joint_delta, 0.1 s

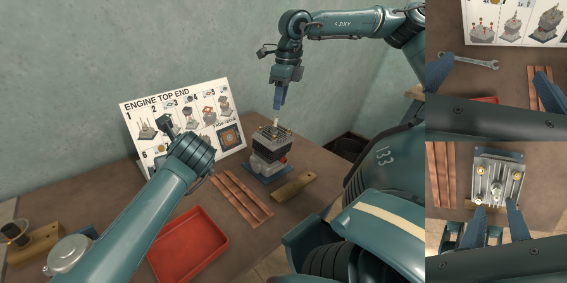R joints 128 24 -106 93 -56 90 42, 429 -77 266, 0 0 -100, 38 -93 0, 28. L joints 113 82 -103 139 -115 64 54, 433 267 183, 69 -13 -71, -18 -98 1, 110. Torso joints 362. Base. Camera 70 389 525, 69 -43 -58, -54 -84 -2

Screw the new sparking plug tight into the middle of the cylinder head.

done
